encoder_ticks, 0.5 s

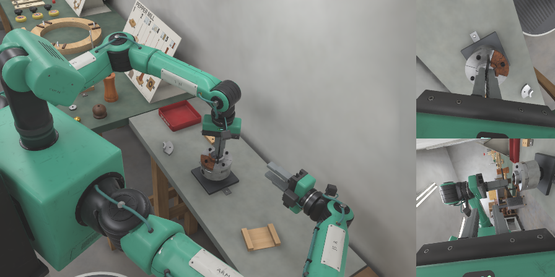R joints 103 92 -114 106 2 66 -13, 471 -379 1093, 17 98 1, 0 1 -100, 26. L joints 101 -6 -93 81 -79 88 -62, 505 -182 1026, 0 1 -100, -52 85 1, 4. Torso joints 614. Base. Camera -237 -661 1855, 61 43 -66, 61 -79 5
3216,3097,747,3253,2071,2804,1904,26,3197,1977,990,2969,1149,3050,1344,4,614,0,0,2048

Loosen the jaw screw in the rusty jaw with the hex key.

3216,3097,747,3252,2071,2804,1903,26,3195,2033,987,3038,1143,3044,1356,0,614,0,0,2048
